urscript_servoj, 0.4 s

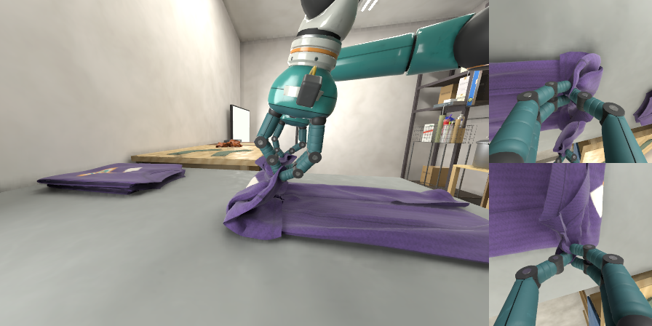R joints 88 89 -55 91 100 -82 -21, 557 -385 108, 15 15 -98, 68 70 21, 0, tips 0 -6 142, 12 7 144, -12 7 144. L joints 149 3 -96 77 -71 74 147, 383 -222 110, 27 5 -96, 66 72 22, 0, tips 0 5 142, 12 -7 144, -12 -7 144. Torso joints 386. Base. Head -28 10. Camera 178 -44 168, 87 -46 -17, -47 -88 0
servoj([1.5392, 1.5509, -0.9515, 1.5874, 1.7470, -1.4286, -0.3675]) # right
rq_move(255) # right
set_thumb([0.000, -0.006, 0.142]) # right
set_index([0.012, 0.007, 0.144]) # right
set_middle([-0.012, 0.007, 0.144]) # right
servoj([2.6072, 0.0529, -1.6816, 1.3379, -1.2406, 1.2885, 2.5585]) # left
rq_move(255) # left
set_thumb([0.000, 0.005, 0.142]) # left
set_index([0.012, -0.007, 0.144]) # left
set_middle([-0.012, -0.007, 0.144]) # left
set_torso([0.386])
set_base([0.000, 0.000, 0.0000])
set_head([-0.4893, 0.1757])

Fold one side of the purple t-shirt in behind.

servoj([1.5159, 1.5877, -0.9455, 1.5971, 1.7734, -1.4270, -0.3937]) # right
set_thumb([0.000, 0.017, 0.127]) # right
set_index([0.012, -0.013, 0.134]) # right
set_middle([-0.012, -0.013, 0.133]) # right
servoj([2.6188, 0.0233, -1.6696, 1.3226, -1.2394, 1.2854, 2.5803]) # left
set_thumb([0.000, -0.018, 0.127]) # left
set_index([0.012, 0.013, 0.134]) # left
set_middle([-0.012, 0.013, 0.134]) # left
set_head([-0.4866, 0.1759])
